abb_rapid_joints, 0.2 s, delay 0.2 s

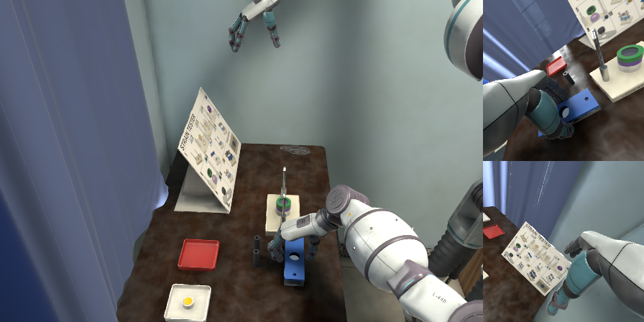R joints -4 146 -36 109 33 17 101, 529 -626 469, 0 0 -100, 100 0 0, 119, tips 21 -14 152, 30 130 154, 6 130 155. L joints 59 29 -91 111 12 -73 78, 523 -69 51, 2 -1 -100, -97 25 -2, 62, tips 21 -17 154, 34 -98 155, 9 -99 155. Torso joints 559. Base. Camera 786 710 976, -12 -80 -59, -99 16 -2
T_ROB_R: MoveAbsJ [-3.6,146.0,-36.1,108.6,33.0,16.8,100.7], vmax, fine, tool0;
T_ROB_R: g_MoveTo 119.0;
T_ROB_R: Set_thumb [21.3,-13.6,151.9];
T_ROB_R: Set_index [29.9,129.6,153.6];
T_ROB_R: Set_middle [5.7,130.3,154.5];
T_ROB_L: MoveAbsJ [58.7,29.3,-90.9,111.1,12.4,-72.9,77.8], vmax, fine, tool0;
T_ROB_L: g_MoveTo 61.6;
T_ROB_L: Set_thumb [20.8,-16.6,153.6];
T_ROB_L: Set_index [33.6,-98.3,155.0];
T_ROB_L: Set_middle [9.2,-98.8,154.6];
Set_torso [559.5];
Set_base [0.0,0.0,0.0];

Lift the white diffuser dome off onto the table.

T_ROB_L: MoveAbsJ [59.0,29.4,-90.5,112.0,13.0,-73.7,77.5], vmax, fine, tool0;
T_ROB_L: g_MoveTo 66.6;
T_ROB_L: Set_thumb [20.9,-13.7,153.5];
T_ROB_L: Set_index [33.6,-101.2,155.0];
T_ROB_L: Set_middle [9.2,-101.4,154.6];
Set_base [0.0,0.2,0.0];
